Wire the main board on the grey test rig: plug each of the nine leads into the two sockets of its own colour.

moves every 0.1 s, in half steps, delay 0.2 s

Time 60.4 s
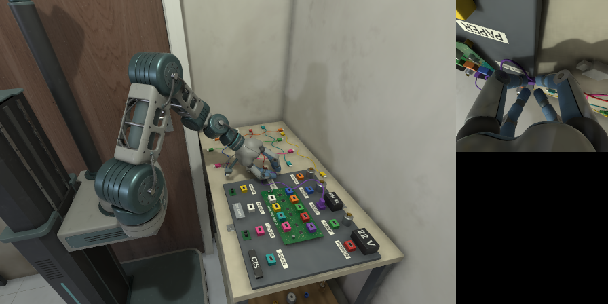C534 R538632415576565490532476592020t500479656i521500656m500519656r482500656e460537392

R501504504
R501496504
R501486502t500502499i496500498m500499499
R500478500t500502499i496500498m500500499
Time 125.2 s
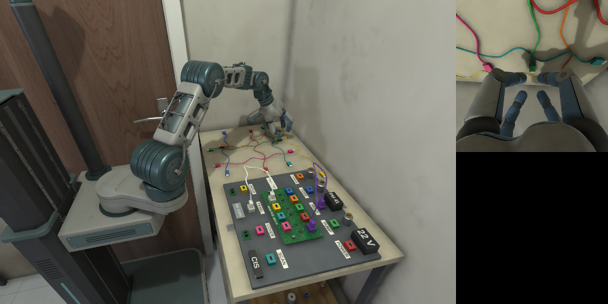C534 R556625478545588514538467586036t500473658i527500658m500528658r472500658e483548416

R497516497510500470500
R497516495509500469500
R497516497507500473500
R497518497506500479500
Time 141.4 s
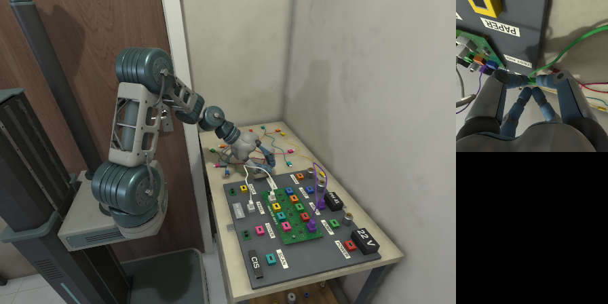C534 R533621416566575493529484594013t500479656i521500656m500511654r488500654e455530382

R486418519472446542500t500507497i488500494m500494497r506500496
R484416519474440543500t500508496i486500493m500492496r508500495
R484414519478436544500t500509496i484500492m500491495r509500495
R483414516482434541500t500510495i483500491m500490494r510500494
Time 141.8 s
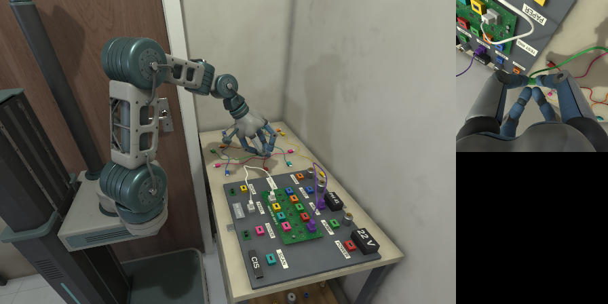C534 R530607419546589497497504600011t500480656i520500656m500510653r489500653e455525372

R485424508486430536500
R488442492487428525500
R495476465485426510500t500509496
R503506445485424496500
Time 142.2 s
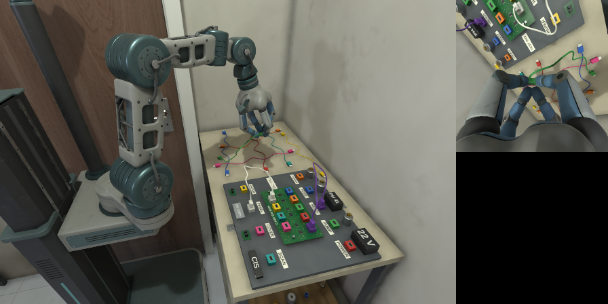C534 R526591420522598504442510581010t500480655i520500656m500510653r490500653e458524371

R507522431485424487500
R508528425483426485500
R509530422482428483500
R514528421484440483500
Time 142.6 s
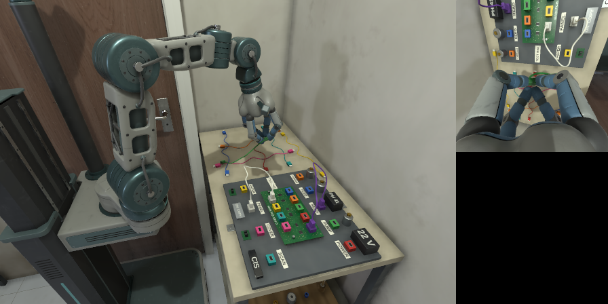C534 R528595408527596505412522543010t500480656i520500656m500510653r490500653e452523363

R515514440499490487500
R516500465516540494500
R517490484525568501500t500508497i486500493m500493496r507500496
R516488488526574503500t500509496i484500492m500491495r509500495
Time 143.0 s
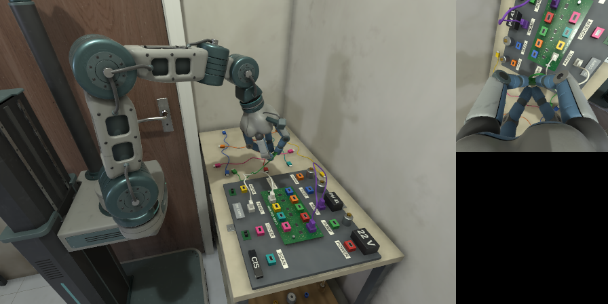C534 R531598395534594507411530533010t500480656i520500656m500510653r490500653e447522357

R516486488529574502500t500510496i483500492r510500495
R516486488529574502500i483500491
R516486486529574502500
R516490486530572504500
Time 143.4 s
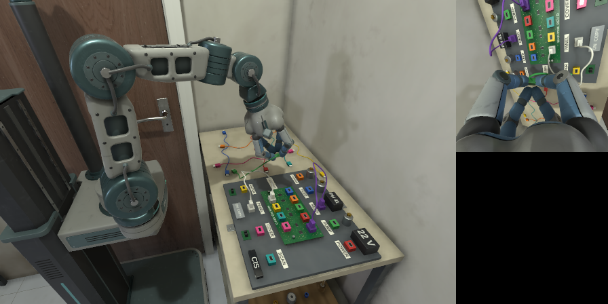C534 R535595392537593507447515583010t500480656i520500656m500510653r490500653e447522356

R515492483531572502500e502506494
R513496483531574502500e504506495
R509500482531574502500e502504494
R511502482532572503500
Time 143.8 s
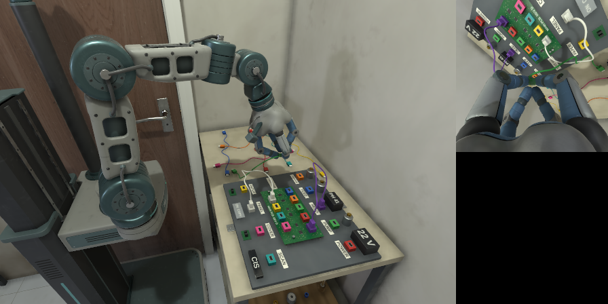C534 R538593389538592507491496599010t500481656i520500656m500510653r490500653e448523356

R510502478532572503500
R511502476532572503500
R510504480532572503500
R506506477532572503500
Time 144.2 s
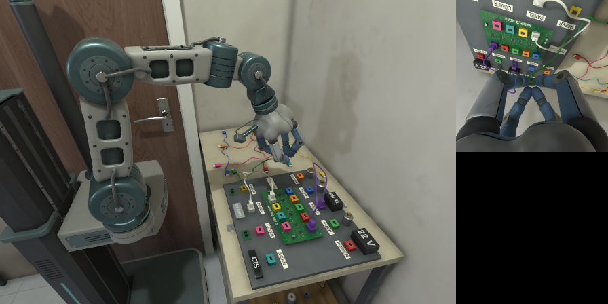C534 R540594385540591508542474587010t500481656i520500656m500510653r490500653e447523355

R506506479532570503500
R506506479532570503500
R504506478534572505500
R501506480534572503500
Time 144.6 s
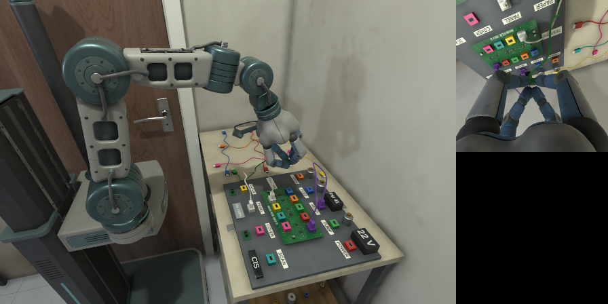C534 R542595381542591508578460547010t500481656i520500656m500510653r490500653e447523353

R500508479534572503500
R499508481534570503500
R499508481534570503500
R498510483536570504500
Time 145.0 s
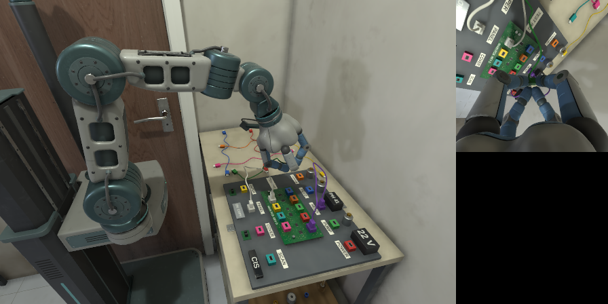C534 R542597376543590509589458484010t500481656i520500656m500510653r490500653e446523352

R498510485536570504500
R497512487536570504500
R497518487536570504500
R497526489536570504500
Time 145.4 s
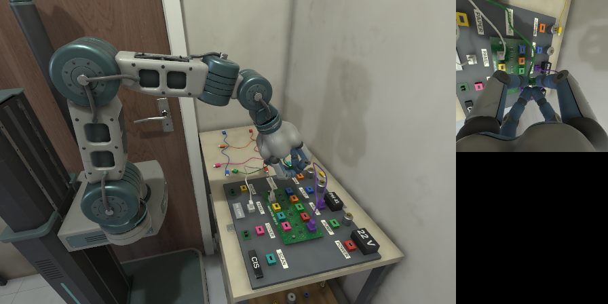C534 R542599373545589509569472433010t500481656i520500656m500510653r490500653e444523351

R498538491536570504500
R498546491538570504500
R498548493538570504500
R498548493538570504500e511508497
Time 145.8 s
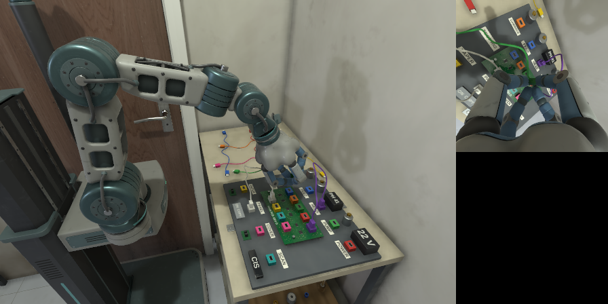C534 R542606371546588510532493406010t500481656i520500656m500510653r490500653e445523351

R499548496538568504500e513510497
R499546496538568504500e516508500
R503546497538570504500e520504503
R502542499536564504500e520508501
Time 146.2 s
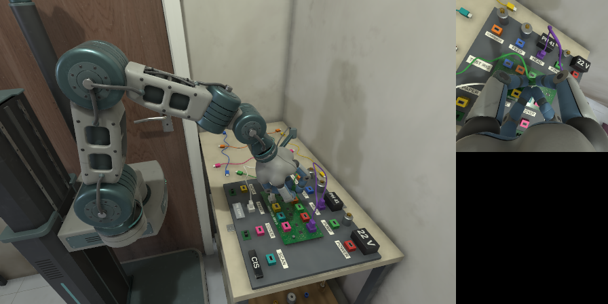C534 R541616370548587510483521404010t500481656i520500656m500510653r490500653e448525351

R501526498522540502500
R501508498508516500500
Rt500508496i485500493m500493496r507500496
Rt500504498i491500496m500498499r501500499
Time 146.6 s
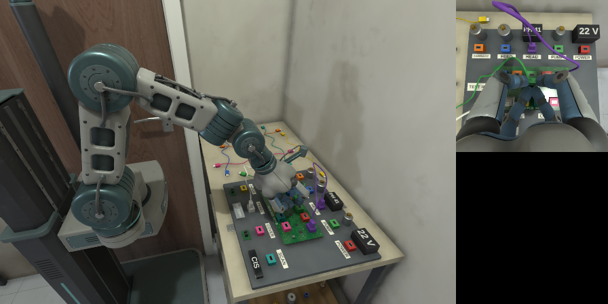C534 R542622369549587510454535419010t500481656i520500656m500510653r490500653e451526351

Rt500503499i493500497m500500501r499500500
Rt500503499
Rm500499500
Rr502500499
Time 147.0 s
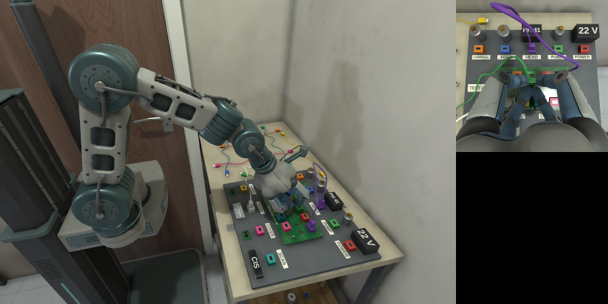C534 R542622369549587510454535419013t500479656i521500657m500511655r488500654e451526351

hold
R506502502
R516506502499498502500
R522508504499496502500
R522510504
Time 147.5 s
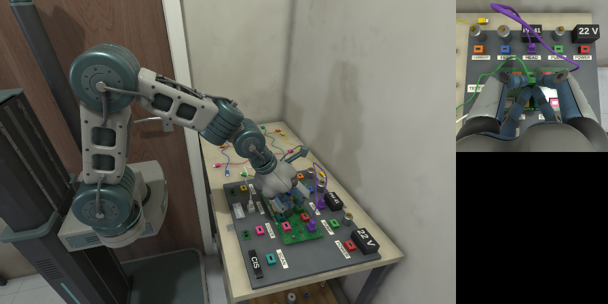C534 R543623370549587510454535418013t500479656i521500657m500511655r488500654e453526352

R516508502502498501500
R508508502
R504506501
R502506501
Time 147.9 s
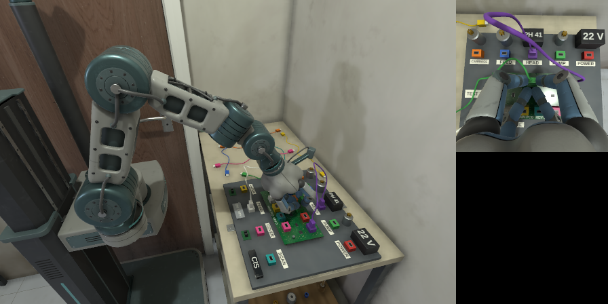C534 R547625370548587511455535418013t500479656i521500657m500511655r488500654e457527352

R500506500
R501508498
R501506498
R500506500
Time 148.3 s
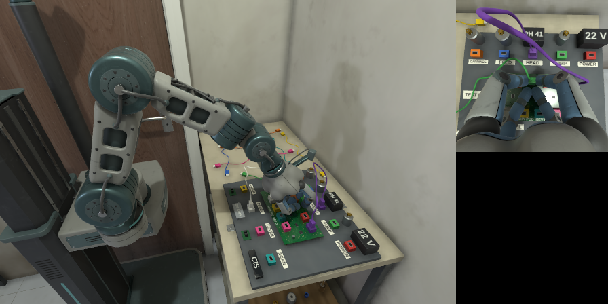C534 R547626370548587511455535418013t500479656i521500657m500511655r488500654e458528352

hold
R498504499t500505498i491500496m500497498r503500498
Rt500506497i489500495m500495497r505500497
Rt500508496i487500494m500493496r507500496
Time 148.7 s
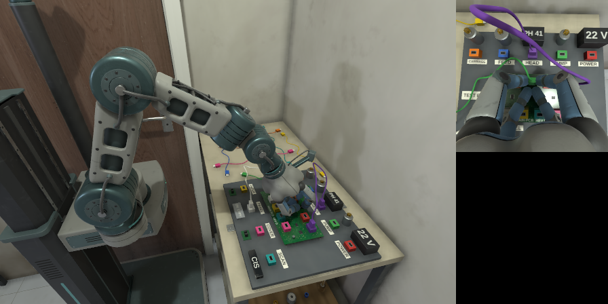C534 R547626370548587511456535418012t500479656i521500657m500511654r488500654e458528352

Rt500509496i485500493m500492496r508500496
Rt500509496i483500492m500491495r510500495
Rt500510496i481500491m500489494r511500494
R500506500
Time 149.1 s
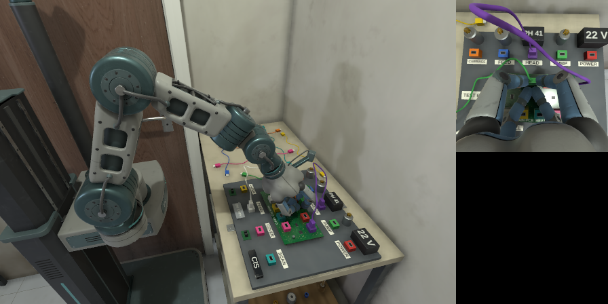C534 R547626370548587511456535418010t500480656i520500656m500510654r490500653e458528352

R499508502i482500491
Rt500510495
hold
hold
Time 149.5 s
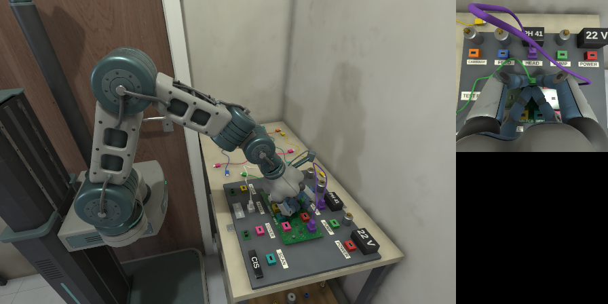C534 R547627370548587511456536418010t500480656i520500656m500509653r490500653e458528352

R496504499t500512495i479500489m500487492r514500492
R494504498499502502500t500513494i478500488m500486491
R492504498r514500491
R492504500499504502500
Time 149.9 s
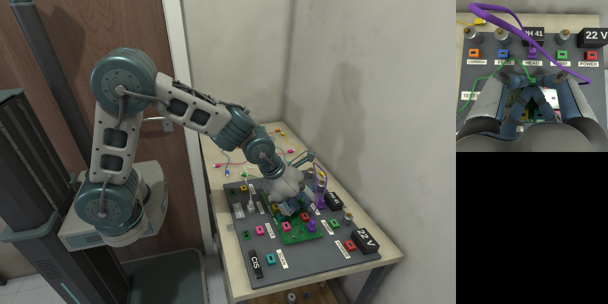C534 R547627370548587511455535418009t500481656i520500656m500509653r490500653e458528352

hold
R494504500
hold
R496506499
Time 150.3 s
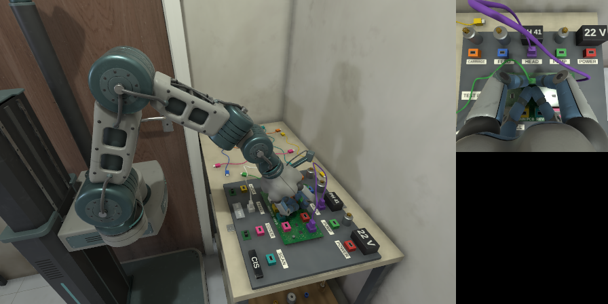C534 R546626370549587510454535419009t500481656i520500656m500509653r490500653e457527353

hold
hold
R494506498
R493508496499498502500
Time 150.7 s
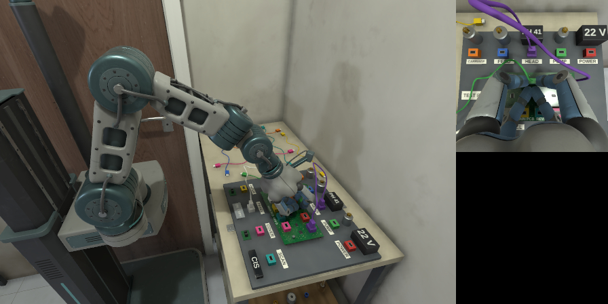C534 R546627370549587510454535419009t500481656i520500656m500509653r490500653e457527352

R495508496499494502500
R494508498499492502500
R496508501499498504500
R493508502499506504500
